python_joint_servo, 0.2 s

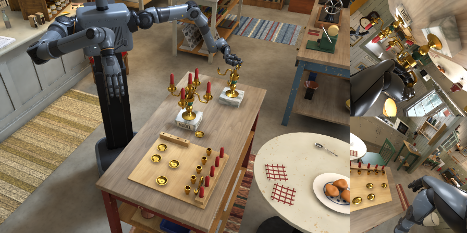R joints 79 44 -46 90 -124 92 -128, 606 -26 424, 0 0 -100, 100 0 0, 96, tips 17 -13 122, 29 106 123, 6 107 125, -18 107 121. L joints 14 100 -111 75 93 93 -65, 262 779 222, 79 61 -4, -61 79 4, 9, tips 17 -34 123, 25 -62 124, 6 -58 124, -14 -43 56. Torso joints 793. Base. Camera 1802 -135 1205, -74 23 -63, 30 95 0
right.servo_j([1.372, 0.774, -0.806, 1.565, -2.155, 1.608, -2.227])
right.gripper.move(0.096)
right.move_thumb(0.017, -0.013, 0.122)
right.move_index(0.029, 0.106, 0.123)
right.move_middle(0.006, 0.107, 0.125)
right.move_ring(-0.018, 0.107, 0.121)
left.servo_j([0.241, 1.742, -1.930, 1.302, 1.623, 1.622, -1.131])
left.gripper.move(0.009)
left.move_thumb(0.017, -0.034, 0.123)
left.move_index(0.025, -0.062, 0.124)
left.move_middle(0.006, -0.058, 0.124)
left.move_ring(-0.014, -0.043, 0.056)
torso.move(0.793)
base.move(0.000, 0.000, 0.000)

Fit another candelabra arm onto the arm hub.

left.servo_j([0.234, 1.724, -1.928, 1.283, 1.636, 1.639, -1.123])
left.gripper.move(0.000)
left.move_thumb(0.019, -0.053, 0.116)
left.move_index(0.024, -0.047, 0.118)
left.move_middle(0.006, -0.051, 0.120)
left.move_ring(-0.013, -0.042, 0.057)
